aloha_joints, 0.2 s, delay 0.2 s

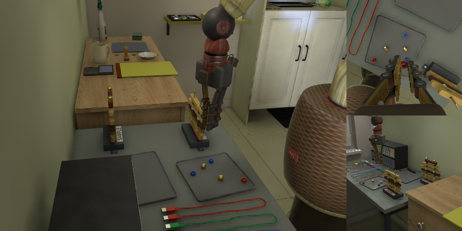R joints -3 4 37 102 0 36 -34, 508 22 959, 0 0 -100, 60 -80 0, 12. Torso joints 252. Base. Camera 735 781 1384, -14 -88 -46, -99 14 3
[-0.044, 0.075, 0.648, 1.784, -0.003, 0.632, -0.599, 0.09, 0.252, 0.000, 0.000, 0.000]

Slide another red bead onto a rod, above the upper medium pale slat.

[0.092, 0.016, 0.596, 1.793, -0.005, 0.740, -0.411, 0.00, 0.252, 0.000, 0.000, 0.000]
